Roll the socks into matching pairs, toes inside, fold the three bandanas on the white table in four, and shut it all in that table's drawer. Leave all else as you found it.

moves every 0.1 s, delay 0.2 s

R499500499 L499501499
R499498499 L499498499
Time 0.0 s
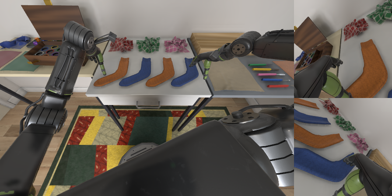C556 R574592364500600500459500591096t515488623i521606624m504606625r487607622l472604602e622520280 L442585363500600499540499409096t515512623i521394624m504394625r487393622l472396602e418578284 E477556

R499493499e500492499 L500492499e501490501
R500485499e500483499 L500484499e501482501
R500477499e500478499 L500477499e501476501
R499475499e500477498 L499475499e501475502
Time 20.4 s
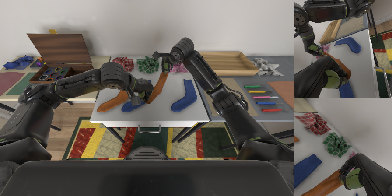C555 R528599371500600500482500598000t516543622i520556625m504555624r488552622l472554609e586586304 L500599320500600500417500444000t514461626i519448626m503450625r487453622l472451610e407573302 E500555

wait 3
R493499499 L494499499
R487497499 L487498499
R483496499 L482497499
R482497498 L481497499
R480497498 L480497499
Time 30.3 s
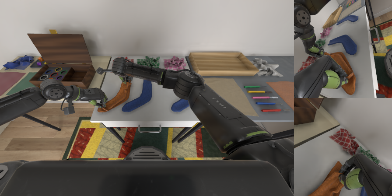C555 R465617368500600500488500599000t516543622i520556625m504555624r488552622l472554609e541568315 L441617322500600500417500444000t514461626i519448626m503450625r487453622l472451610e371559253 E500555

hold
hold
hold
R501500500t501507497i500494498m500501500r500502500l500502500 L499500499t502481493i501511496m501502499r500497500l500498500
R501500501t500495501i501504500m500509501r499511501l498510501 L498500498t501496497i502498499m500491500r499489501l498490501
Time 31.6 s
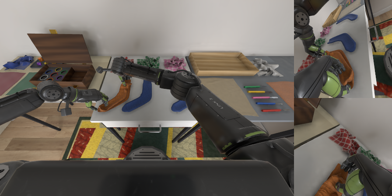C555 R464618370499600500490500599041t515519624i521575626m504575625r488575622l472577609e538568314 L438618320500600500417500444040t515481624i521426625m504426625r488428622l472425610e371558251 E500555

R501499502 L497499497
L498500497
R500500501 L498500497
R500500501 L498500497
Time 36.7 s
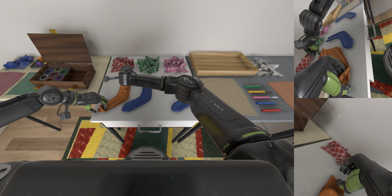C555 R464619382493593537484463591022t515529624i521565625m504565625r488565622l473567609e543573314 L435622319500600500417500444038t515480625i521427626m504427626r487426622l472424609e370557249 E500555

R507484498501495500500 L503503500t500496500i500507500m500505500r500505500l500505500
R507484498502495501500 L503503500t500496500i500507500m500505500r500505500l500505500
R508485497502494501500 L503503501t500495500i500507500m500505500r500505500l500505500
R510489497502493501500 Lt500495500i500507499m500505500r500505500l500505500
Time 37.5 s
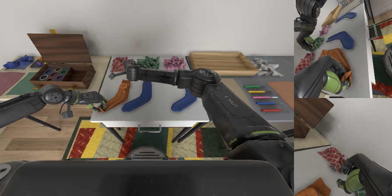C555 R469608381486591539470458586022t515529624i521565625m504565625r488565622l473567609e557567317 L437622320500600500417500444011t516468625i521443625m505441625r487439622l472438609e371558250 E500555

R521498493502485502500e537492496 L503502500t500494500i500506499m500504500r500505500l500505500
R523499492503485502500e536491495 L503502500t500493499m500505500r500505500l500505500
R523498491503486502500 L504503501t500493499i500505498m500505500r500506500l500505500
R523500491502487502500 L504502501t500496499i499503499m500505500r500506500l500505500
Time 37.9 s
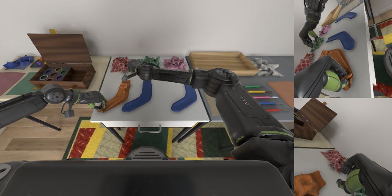C555 R477607379476589538454455576022t515529624i521565625m504565625r488565622l473567609e572566316 L438622321500600500417500444002t515465625i521449626m504447625r487445622l472444609e371559251 E500555

R524499491502487502500 L503502501t501491498i499504499m501500500l500504500
R523500491501488502500 Lt501485496i499506498m500500499
R522500491501490502500 Lt502479493i499510496m500501498
R520500491502491501500 Lt502478492i499510496m500503498r500501500
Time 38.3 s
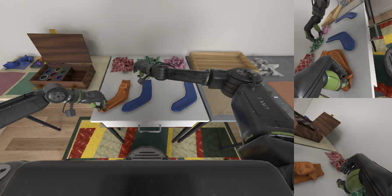C555 R486606375466587536441451564022t515529624i521565625m504565625r488565622l473567609e586563313 L439622322500600500417500444000t514466626i521450626m504452625r487452622l472450609e371560253 E500555

R520501492502491501500
R518501493501492501500 Lt502479493
R516500493501493501500
R510500495500496501500
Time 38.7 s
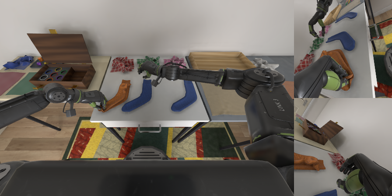C555 R494606372460585533433448553022t515529624i521565625m504565625r488565622l473567609e596560309 L438622322500600500417500444000t515464625i522450626m504450624r487453622l472451609e371560253 E500555

hold
R501501500
hold
hold
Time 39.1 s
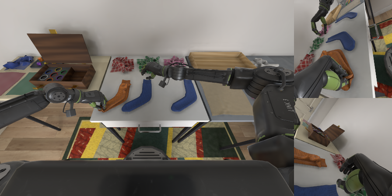C555 R499605370457585531431447549022t515529624i521565625m504565625r488565622l473567609e599557307 L438622322500600500417500444000t515464626i522449626m504450625r487453622l472451609e371560253 E500555

hold
L499502498
L497502496
L495502495
L493502494
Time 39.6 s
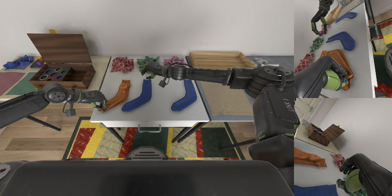C555 R499606370457585531431447549022t515529624i521565625m504565625r488565622l473567609e599557307 L438622322500600500417500444000t515464626i522449626m504450625r487453622l472451609e371560252 E500555

L493503493
L492503493
L491502492
L490503492
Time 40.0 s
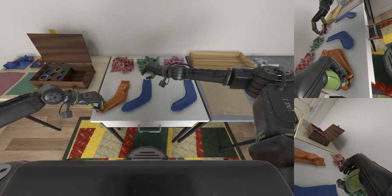C555 R499606370457585531431447549022t515529624i521565625m504565625r488565622l473567609e599557307 L436622320500600500417500444000t515464626i522449626m504450625r487453622l472451609e370558250 E500555

L491503493
L491503493
L492503493
L492503493
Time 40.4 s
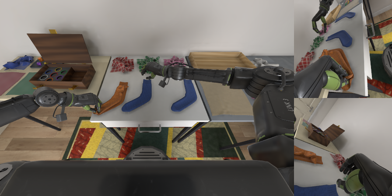C555 R499606370457585531431447549022t515529624i521565625m504565625r488565622l473567609e599557307 L432622317500600500417500444000t515464626i522449626m504450625r487453622l472451609e369554246 E500555

L494503494
L495503495
hold
hold
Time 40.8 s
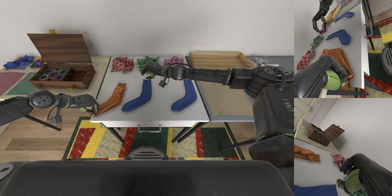C555 R499606370457585531431447549022t515529624i521565625m504565625r488565622l473567609e599557307 L428622315500600500417500444000t515464626i522449626m504450625r487453622l472451609e369551243 E500555

hold
L499502498497501503500t502481493i498510496m500503499r500499500
L498501497495501507500t501490496i499502499m500495500r499492501l498493501
L498501498494500509500t500506498i499487500m500489500r498477503l498483501
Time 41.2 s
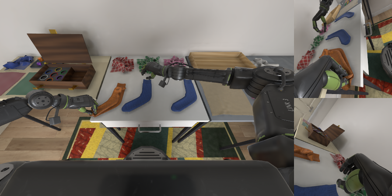C555 R499606370457585531431447549022t515529624i521565625m504565625r488565622l473567609e599557307 L428622314500600500417500444000t515464626i522449626m504450625r487453622l472451609e369551242 E500555

L498501498494500510500t500516499i499481500m500478500r500478500l500476500
L499501498494500509500t501519500i499479499m500480501
L499501498495500508500i499480499m500482500r502493498
L498501498496500506500t500505500i500483499m501487500r501494499l501495499
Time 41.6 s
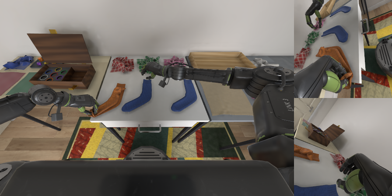C555 R499606370457585531431447549022t515529624i521565625m504565625r488565622l473567609e599557307 L426622313489599492418486445012t515468624i521442625m504440624r486435624l470436610e369554246 E500555

L498501497498500504500i500487500
L497501497i500490500m500493501
L497502497500500499500i500494501m500496502
L497503496501500496500m500498502
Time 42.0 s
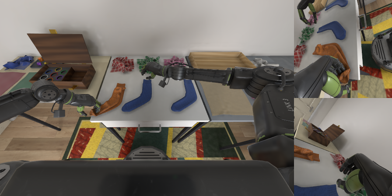C555 R499606370457585531431447549022t515529624i521565625m504565625r488565622l473567609e599557307 L425621313481597487419477446042t515481624i520424624m505423624r488426622l472424609e370556248 E500555

L497503496503500495500i501499501m500500502
L496504496505500493500i501501501m500502501
L496505495506500491500i501502501m500503501
L496505496507500489500i500503501m500504501
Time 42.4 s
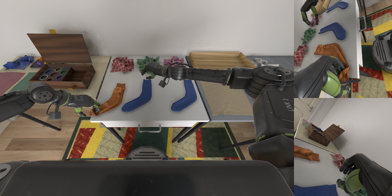C555 R499606370457585531431447549022t515529624i521565625m504565625r488565622l473567609e599557307 L424621312485598490418482446046t515481624i521419625m504420625r488425622l472424609e369553245 E500555

L497506497508500488500i500504501m500504501
L497507497509500486500i500504500
L497507497509500485500i500504500m499503500
L496507498509499486500i500503500
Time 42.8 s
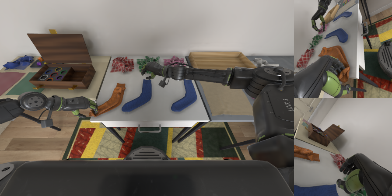C555 R499606370457585531431447549022t515529624i521565625m504565625r488565622l473567609e599557307 L423622311501600500417501445042t515481624i521422626m504424626r488425622l472424609e369546238 E500555

L496507498509499487500
L497507499508499489500i500502500m500502500
L498506499507499491500m500502499e499507495
Re500498499 L499505499505499493500e500512492
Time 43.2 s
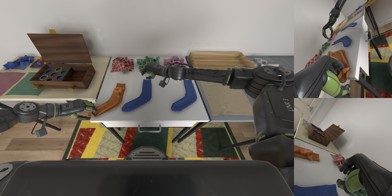C555 R499606370457585531431447549022t515529624i521565625m504565625r488565622l473567609e599557307 L423624311522596514420526447040t515481624i521426626m503425626r488425622l472424609e369544234 E500555

Re500498499 L500505500503500495500i499501499e500514492
L500504500502500497500e500509496
L501503500m501502500e500503499
Le500500499
